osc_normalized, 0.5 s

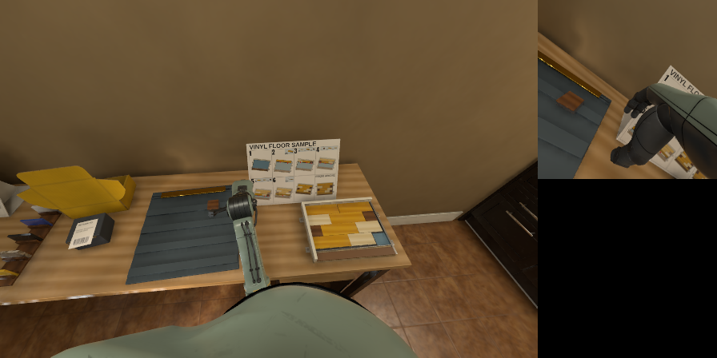R 516 329 979, 18 9 -98, 87 45 20, 78, tips 19 8 149, 31 104 150, 8 105 150, -13 48 79. Base. Head 23 49. Camera 102 30 1683, 61 26 -75, 39 -92 0

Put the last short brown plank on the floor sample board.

[-0.089, 0.731, -0.115, -0.030, 0.077, 0.004, -0.35, 0.000, 0.000, 0.000, 0.000, 0.000, 0.000, 0.000, 0.000, 0.000, 0.000, 0.000, 0.000, 0.000, 0.000, 0.000, 0.000, 0.000]
